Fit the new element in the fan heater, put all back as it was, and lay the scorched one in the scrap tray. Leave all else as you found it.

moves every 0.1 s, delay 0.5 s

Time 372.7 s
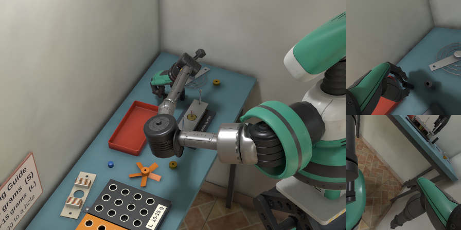C545 R615855578500600500401500517096t515488623i521606624m504606625r488607622l472604602e710784538 L492814598500600500582500443020t515471625i524435626m507435625r490460561l478460555e492764500

L514482483500497500500e496492493
L515484482499497500500e496492494
L516486481499497500500
L516488481
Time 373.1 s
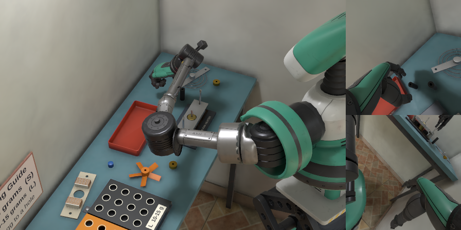C545 R615855578500600500401500517096t515488623i521606624m504606625r488607622l472604602e710784538 L493804596499600501583501445057t515489625i524417626m507417625r490460564l479461559e491761499

L517489480500498500500
L517493479500497500500
L518499479499497500500
L517505480499498499500
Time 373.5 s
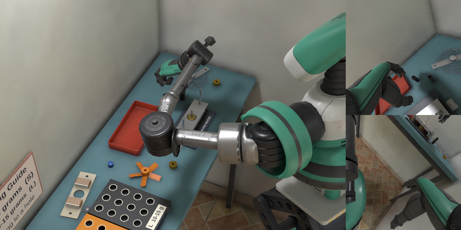C545 R615854578500600500401500517096t515488623i521606624m504606625r488607622l472604602e710784538 L499796589499600501585501448062t515492625i524414626m507414625r490460566l479461560e489758496

L515513483499498499500
L511520487500497500500e500505496
L507525492500497500500
L504527496500498500500
